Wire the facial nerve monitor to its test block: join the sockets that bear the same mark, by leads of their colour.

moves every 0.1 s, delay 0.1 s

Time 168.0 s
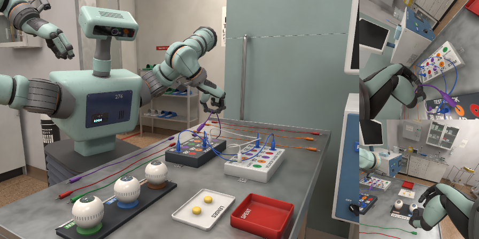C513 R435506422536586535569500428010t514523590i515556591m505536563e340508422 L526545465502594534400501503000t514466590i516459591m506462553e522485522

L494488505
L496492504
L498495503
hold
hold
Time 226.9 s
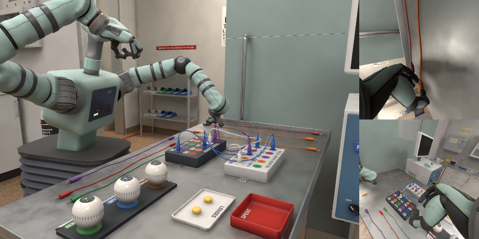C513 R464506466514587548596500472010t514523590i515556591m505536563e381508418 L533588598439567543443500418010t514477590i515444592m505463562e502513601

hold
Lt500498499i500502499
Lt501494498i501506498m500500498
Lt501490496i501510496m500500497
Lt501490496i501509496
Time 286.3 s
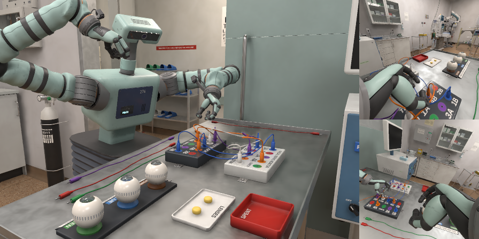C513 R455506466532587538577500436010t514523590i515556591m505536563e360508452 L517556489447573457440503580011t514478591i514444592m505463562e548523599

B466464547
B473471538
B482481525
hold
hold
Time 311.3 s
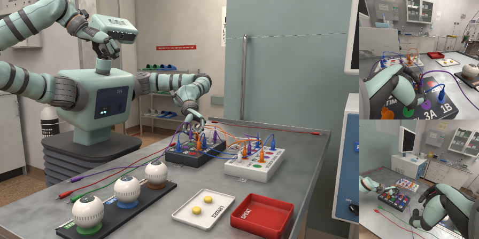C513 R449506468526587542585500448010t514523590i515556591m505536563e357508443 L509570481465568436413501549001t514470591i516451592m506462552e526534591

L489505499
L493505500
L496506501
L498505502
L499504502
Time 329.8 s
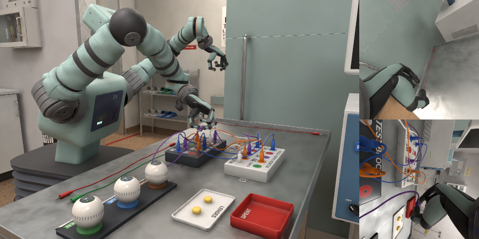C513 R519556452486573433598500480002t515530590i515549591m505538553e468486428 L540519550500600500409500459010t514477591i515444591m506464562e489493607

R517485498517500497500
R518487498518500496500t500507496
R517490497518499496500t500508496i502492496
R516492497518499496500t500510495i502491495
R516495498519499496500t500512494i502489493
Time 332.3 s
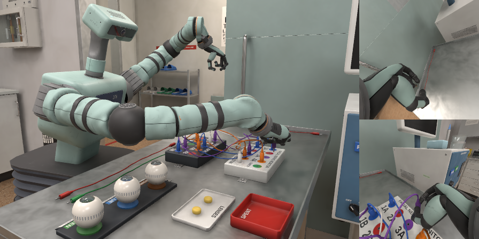C513 R572568452511573567599500484002t514530590i515549591m505538552e473541403 L540519550500600500409500459010t514477591i515444591m506464562e489493607

R498498500
hold
hold
hold
R498498501
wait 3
R496499503
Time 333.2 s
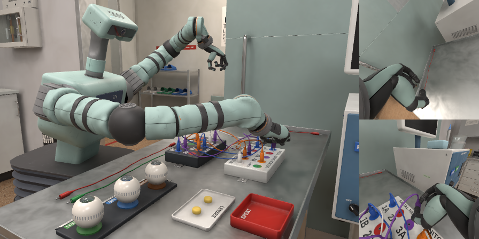C513 R571568452511573567599500484002t514530590i515549591m505538552e473541403 L540519550500600500409500459010t514477591i515444591m506464562e489493607

R493501506499500500500
R490504508498500500500
R489506510498500501500
R492507508
R495507505
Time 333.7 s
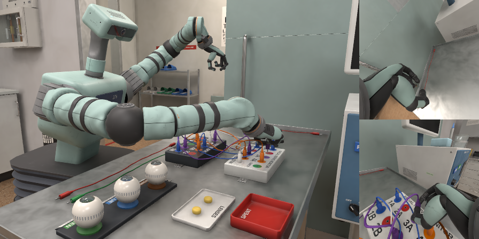C513 R568571456510575565599500484002t514530590i515549591m505538552e472541401 L540519550500600500409500459010t514477591i515444591m506464562e489493607

R497507502
R498506500
R498504500
R498503500
Ri502492496m500499501
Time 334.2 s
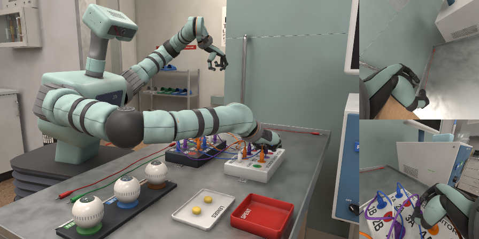C513 R567575457510575565599500485002t514530590i515550591m505538552e471543401 L540519550500600500409500459010t514477591i515444591m506464562e489493607

Rt502511495i502490495
Rt502513494i502488494
Rt502514492i502487492
Rt502516491i502485490
R499500500t503521485i502479484
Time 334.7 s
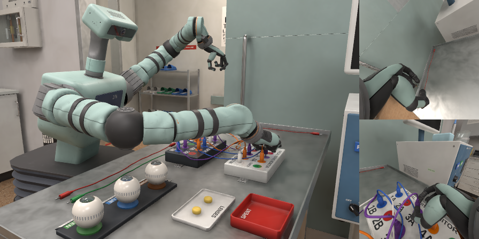C513 R567575457510575565599500485000t515531590i518550592m505537553e471543401 L540519550500600500409500459010t514477591i515444591m506464562e489493607

R499501500t504524483i503478482
R499502500i504477482
hold
hold
R499503500
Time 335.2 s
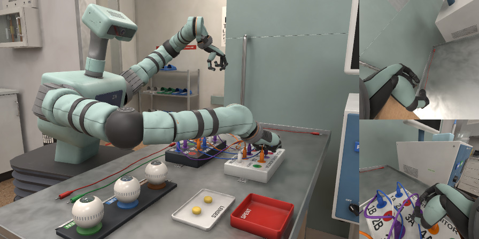C513 R567575457510575565599500484000t514531590i516550592m505537553e471543402 L540519550500600500409500459010t514477591i515444591m506464562e489493607

R499504500
R498505500
R498505499
R498506500
R498508500
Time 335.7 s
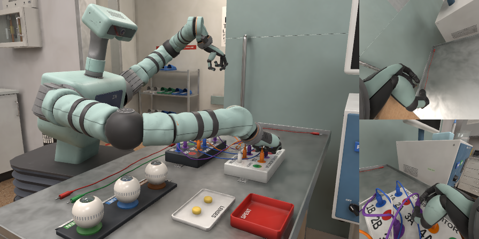C513 R567576457511575565599500484000t515531591i516550592m505537553e471544402 L540519550500600500409500459010t514477591i515444591m506464562e489493607

R499509500
R499509501
hold
hold
hold
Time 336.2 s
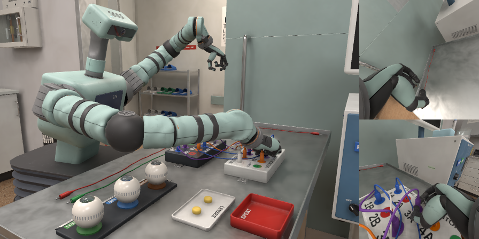C513 R567579457510575565599500484000t516531591i515550592m505537553e471545402 L540519550500600500409500459010t514477591i515444591m506464562e489493607

Rt503525481
R498502500
hold
R497503501
hold
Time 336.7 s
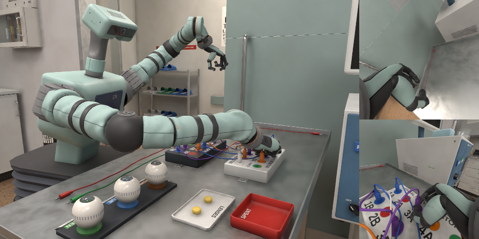C513 R567579456510575565599500484000t517531591i515550592m505537553e471545402 L540519550500600500409500459010t514477591i515444591m506464562e489493607

R498503501
hold
hold
R498504502
hold
R497505502
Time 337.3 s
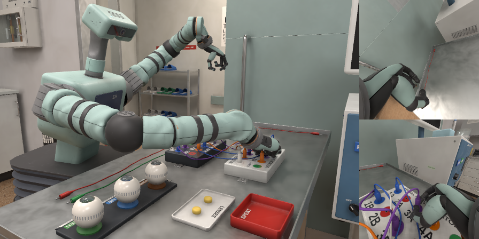C513 R567579456511575565599500484000t517531591i515550592m505537553e471545402 L540519550500600500409500459010t514477591i515444591m506464562e489493607

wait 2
R498503502t501522483i505478483
R498502502t500512492i503487492m500499504
Rt498499499i500499498m500500505
Rt498494500i500504499m500498507
R498501501t497493500m500500505
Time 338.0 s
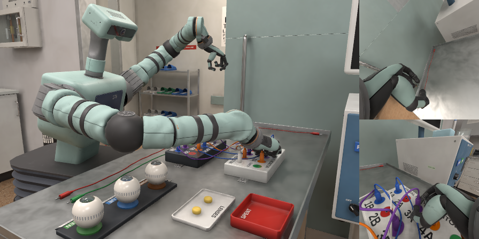C513 R567579457510575565599500484002t516529590i515551591m505536558e471545402 L540519550500600500409500459010t514477591i515444591m506464562e489493607

Rt498494501i500504501m500500504
Rt499496501i500502501
Rt499497500i500500501m500500502
Rt500499500
R499498500499500500500t500501500i500499500
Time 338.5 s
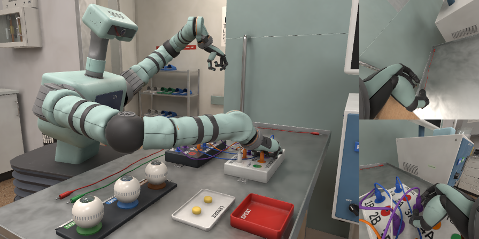C513 R567579457510575565599500484010t514523591i515554592m505536562e471545402 L540519550500600500409500459010t514477591i515444591m506464562e489493607

R499495501493500501500
R499491501486500502500
R499489501483500502500t501501500
R499489501483500502500
R500489500483500502500t500501500
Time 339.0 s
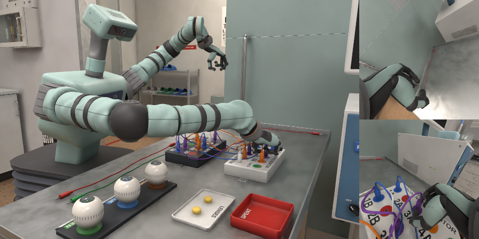C513 R567576457507589546599500485008t515524591i515554592m505536563e475535405 L540519550500600500409500459010t514477591i515444591m506464562e489493607

R500489500482500503500
R499492500482500503500
R499495500483500502500
R499497501483500502500
R499497501483500502500
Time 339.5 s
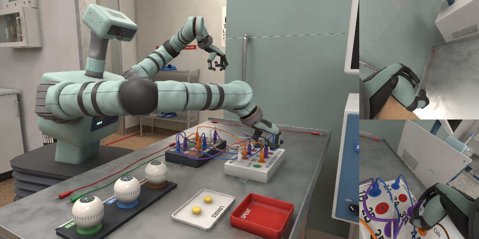C513 R568574456503599515599500485008t514525591i515554592m505536563e479524414 L540519550500600500409500459010t514477591i515444591m506464562e489493607

R498498500489500502500
R498498499496500501500
hold
Rt500502500i500497500
Rt500504500i500495500
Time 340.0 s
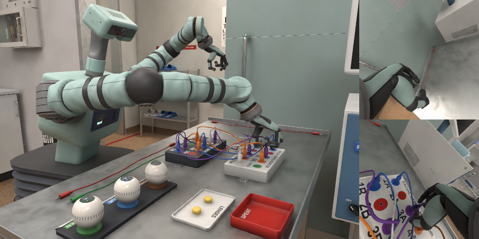C513 R568573455501600505599500485008t514525591i515554592m505536563e480521418 L540519550500600500409500459010t514477591i515444591m506464562e489493607

Ri500495500
Rt500503500i500494500
Ri501494500
Rt501501498i501496498
Rt501504498i501495497m500500499
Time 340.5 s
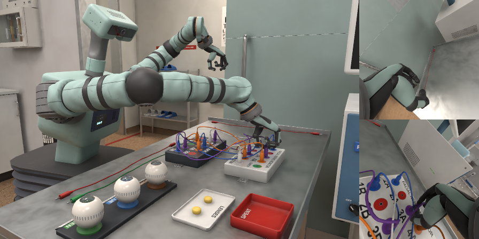C513 R568573455501600505599500485001t515528591i516547593m505536563e480521418 L540519550500600500409500459010t514477591i515444591m506464562e489493607

Ri501495497m500500498
hold
Rt500506498i501494497m500500498
Rt500507497
Ri501493496m500500498
hold
Rt501508496i502492495
hold
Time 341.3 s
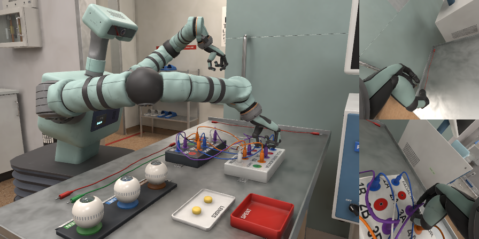C513 R568573456501600505599500485001t515528591i516547592m505536559e480521418 L540519550500600500409500459010t514477591i515444591m506464562e489493607

Rt501510496i502491495
Rt501510495i501490494m500501499
hold
Rt501511494i499489493
hold
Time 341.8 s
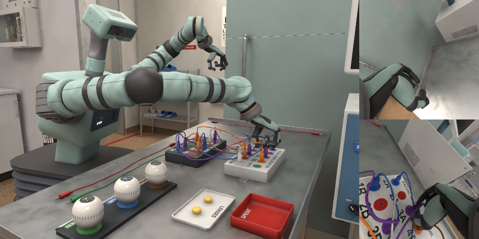C513 R568573456501600505599500485001t514528590i517547592m505537558e480521418 L540519550500600500409500459010t514477591i515444591m506464562e489493607

Rt502513494i502488493m500500499
hold
Rt502514493i501487492
Rt502515492i503486491
hold
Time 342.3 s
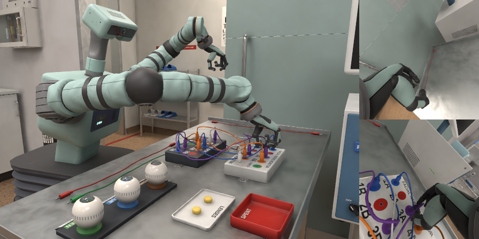C513 R568573456501600505599500485002t514528591i516547592m505537556e480521418 L540519550500600500409500459010t514477591i515444591m506464562e489493607

Rt502516491i503485490m500500499
hold
Rt502517491i503484489
Rt503518490i504483488
hold
R499501500
R499502500t503519489i504482487m500500499
R499504500
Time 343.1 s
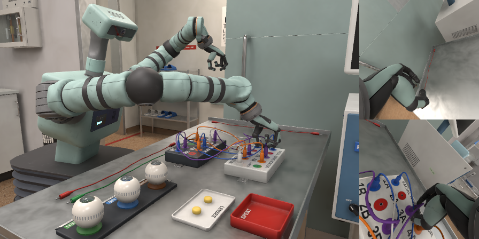C513 R568573456501600505599500485001t514528591i515547592m505537556e480521418 L540519550500600500409500459010t514477591i515444591m506464562e489493607

R499505500t503520488i504481486
R499507500
R499509500t503521487i504480485
R499511500
R499512500t504522486i505479484m500500499e502512500
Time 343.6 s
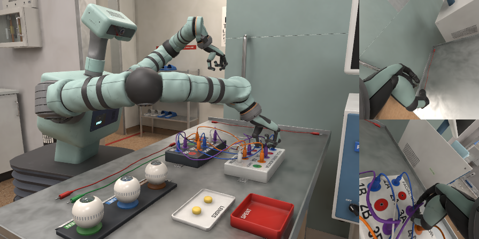C513 R568573456502600505599499485002t514528590i516547592m505537555e481522418 L540519550500600500409500459010t514477591i515444591m506464562e489493607

R499514500
R500515500
R499513501t504523486i506478482
R499513501
R499512502t504524485i506477481m500501499
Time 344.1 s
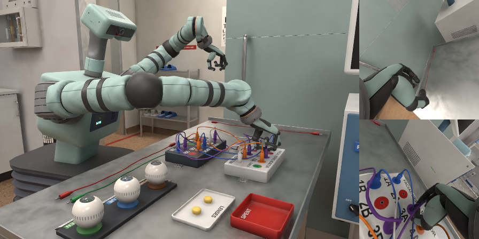C513 R568576455501600505599499485001t514528590i515547592m506537554e481525418 L540519550500600500409500459010t514477591i515444591m506464562e489493607

R498511502
Rt505525484
R499511502
hold
hold
R499507502t504524485i505478483 L502506507502498501500
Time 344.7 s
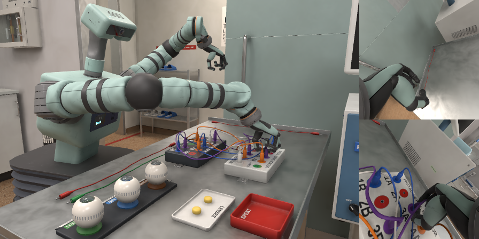C513 R568577455502600505599499484002t513528590i515547591m505538553e481525418 L540519550500600500409500459010t514477591i515444591m506464562e489493607

R499504502t503515492i503487491m500499503 L503514515505495503500
Rt501502499i500501499m500500505 L503522523507492504500
R498503502t501496500i499507500m500498506 L503527529509491505500
R498501500502500500500t501496501i499508501m500500503 L503531534510490506500
R498496496504500499500t501495502i499507501m500500502 L503533537510489506500
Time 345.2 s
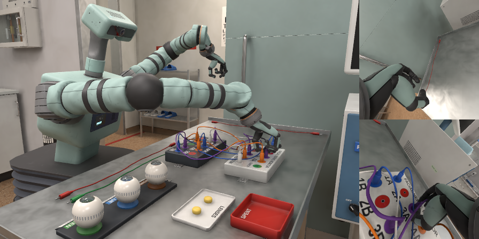C513 R568578456501600505599500485005t514527589i515551591m506536559e481525417 L542530562492599511415499448010t514477591i515444591m506464562e488497610

R497491491507500499500t501498501i500502500m500500503 L502534538509489506500
R496487487510500498500 L502533537509489507500
R496482485513500498500t500501500 L503533537509490507500
R496477484515500498500t500499500i500501500 L504534537509490507500
R493468483516501497500 L503535537508490507500
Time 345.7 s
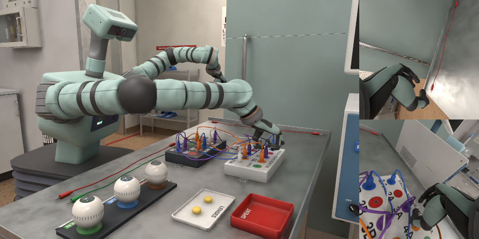C513 R567571450504597523599500485009t515524591i515555591m506536562e475526407 L544550583476594525427499431010t514477591i515444591m506464562e489504614

R489461483515502498500 L503535537507490507500
R482457484511504498500 L503535537507491507500
R476456483506507499500 L503535536507491508500
R472457483503509500500 L503530530505492506500
R470460482501510500500 L502525523504494505500
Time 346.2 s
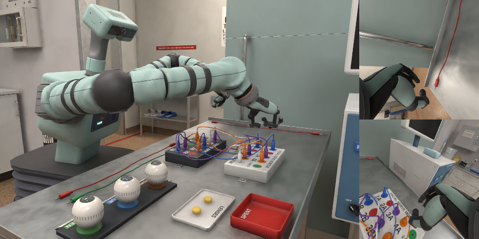C513 R558549442511590541597499476011t515523591i515556592m506536562e463518394 L546570604457585531442499419010t514477591i515444591m506464562e492511614

R466465480500511501500 L501519516503496503500
R462469478500512501500 L501513510502498502500
R459474477500513501500 L499505504
R457478476500514501500 L499500501
R455481475500515501500
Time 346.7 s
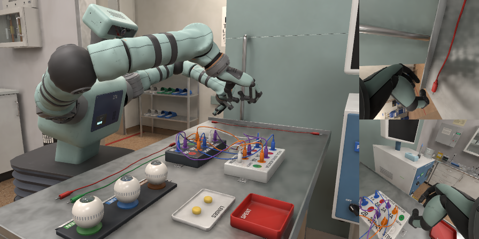C513 R536531429521590538588499452011t515523591i515556592m506536562e444508385 L547578611451581531446500416010t514477591i515444591m506464562e495513613

R455483475500515501500 L499498499
R456484475500515501500
R456485474500515501500
R455487474500515501500
R456488475500515501500
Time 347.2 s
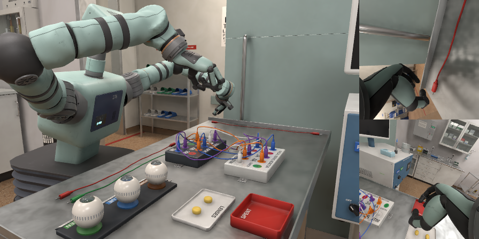C513 R515524417531590532573500431011t515523591i515556592m506536562e421505379 L547578611451581531446500416010t514477591i515444591m506464562e495513613

R461490478500513502500
R468492482500511502500
R477494487500508501500
R484496491500505501500
R491497495500503501500
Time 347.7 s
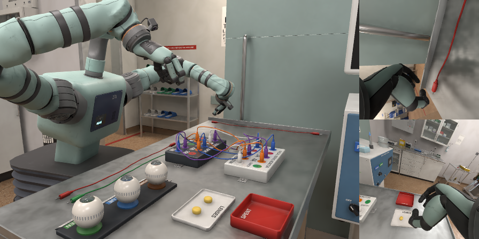C513 R498520407536590526557501418011t515523591i515556592m506536562e407506378 L547578611451581531446500416010t514477591i515444591m506464562e495513613

hold
hold
hold
L499498500500499500500
R499499500
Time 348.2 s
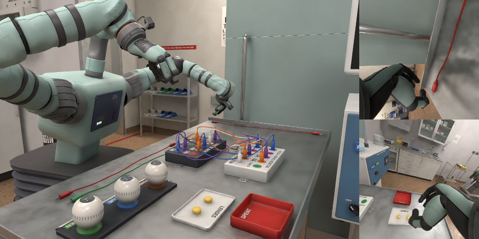C513 R496520406535590525556501417011t515523591i515556592m506536562e407506378 L547578611451581531447500415010t514477591i515444591m506464562e495513613

hold
hold
L498502500502500502500
R499499500 L497506501503499505500
L496511501505498508500
L496514501506498510500
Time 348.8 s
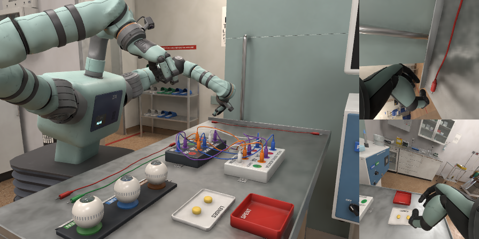C513 R496520406535590525556501417011t515523591i515556592m506536562e407506378 L546580611446578533448500415010t514477591i515444591m506464562e498515610

L497516501505498509500
L497516501504499507500
L497512501502500504500
L498508501501500501500
hold
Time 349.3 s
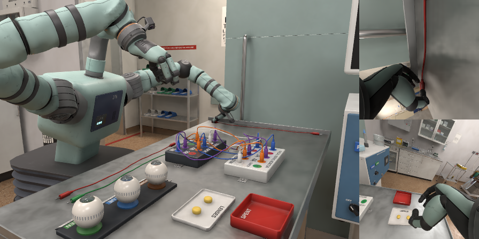C513 R497520406535590525556501417011t515523591i515556592m506536562e407506378 L545588612436567537450500414010t514477591i514444591m506464562e504518605

R500499501 L499502501t500499499i500502500
Lt500497498i500502499
Lt501493498i501505498m500500498
Lt501490497i501507497m500500497
Lt501491497i501508497
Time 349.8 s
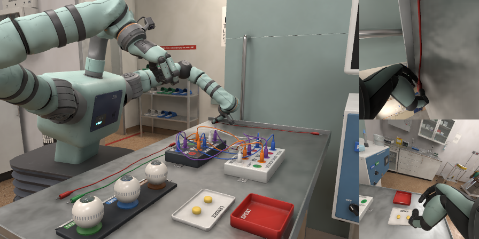C513 R497520406535590525556501417011t515523591i515556592m506536562e407506378 L545589612436567538449501414004t514472589i515448590m506464561e504519605

Lt502488494i502511494m500500497
Lt503486493i503513493
Lt503485492i503514492m500500497
Li503515492
Lt502485491i503516491m500500497
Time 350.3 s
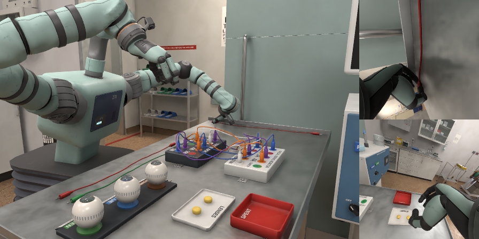C513 R497520406535590525556501417011t515523591i515556592m506536562e407506378 L545589612436567538450500414000t514469589i515449590m506464557e504519605

hold
L499498500
L499492499498502498500t503484490m500499498
L499484496497505495500
L499475490496507493500t502488493i501513493
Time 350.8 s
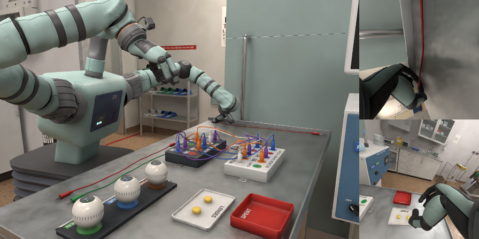C513 R497520406535590525556501417011t515523591i515556592m506536562e407506378 L545587611438569538448500415000t514469589i516449591m506463553e502517607

L499470484494509491500t502491495i501510495m500499499
L501470477492511490500t502489494i500511493
L502471471492511490500t502487493i499513492
L503472468491511490500t503485491i501514490
L504474465490511491500t503484490i502516489
